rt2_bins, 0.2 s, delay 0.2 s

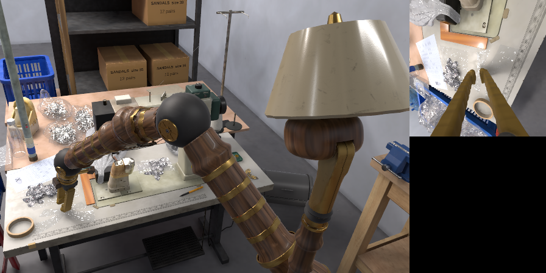R 252 1068 46, 19 39 -90, -39 -81 -43, 14. Camera -536 226 1061, 80 27 -53, 36 -93 7

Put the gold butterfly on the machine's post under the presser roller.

0 133 91 138 123 129 130 230
